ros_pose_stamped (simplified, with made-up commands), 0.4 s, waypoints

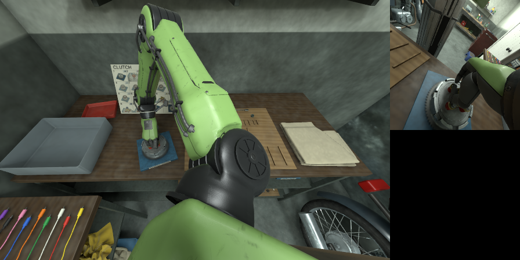R 389 -306 92, -1 3 -100, -50 87 3, 5, tips 18 32 106, 18 62 108, 6 44 74, -10 40 66. Base. Head -66 52. Camera 81 -68 636, 25 -56 -79, -91 -41 0
pose: {position: {x: 0.3889, y: -0.3056, z: 0.0924}, orientation: {x: 0.258, y: -0.966, z: -0.015, w: 0.003}}
gripper: {position: 0.0053}
thumb: {thumb_x: 0.0180, thumb_y: 0.0324, thumb_z: 0.1064}
index: {index_x: 0.0177, index_y: 0.0620, index_z: 0.1084}
middle: {middle_x: 0.0063, middle_y: 0.0436, middle_z: 0.0743}
ring: {ring_x: -0.0097, ring_y: 0.0400, ring_z: 0.0662}
base: {forward: 0.0000, left: 0.0000, turn_left: 0.000}
head: {pan: -1.153, tilt: 0.909}

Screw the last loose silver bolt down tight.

pose: {position: {x: 0.3888, y: -0.3057, z: 0.0923}, orientation: {x: 0.271, y: -0.963, z: -0.019, w: 0.004}}
gripper: {position: 0.0016}
thumb: {thumb_x: 0.0180, thumb_y: 0.0364, thumb_z: 0.1064}
index: {index_x: 0.0187, index_y: 0.0570, index_z: 0.1074}
middle: {middle_x: 0.0060, middle_y: 0.0439, middle_z: 0.0743}
ring: {ring_x: -0.0098, ring_y: 0.0409, ring_z: 0.0659}
